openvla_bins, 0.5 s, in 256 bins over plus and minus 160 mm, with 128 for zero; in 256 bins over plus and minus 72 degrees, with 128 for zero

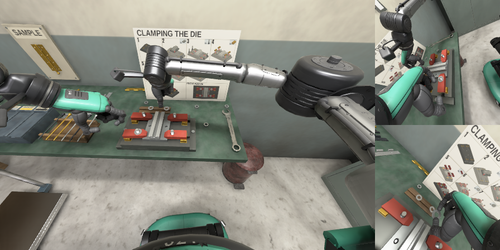R -106 -93 507, -2 64 77, -14 -76 63, 10, tips 17 28 107, 18 63 108, 6 44 64, -10 41 58, -22 41 52. L -234 11 373, -1 64 77, -88 36 -31, 23, tips 16 -20 106, 17 -73 108, 6 -44 75, -10 -40 66, -21 -39 60. Base. Camera 427, 1 -65 -76

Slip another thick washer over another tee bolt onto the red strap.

169 190 81 129 109 106 0 128 128 128 128 128 128 128 128 128 128 128 128 128 128 128 128 128 128 128 128 128 63 128 128 128 128 128 128 128 128 128 128 128 128 128 128 128 128 128 128
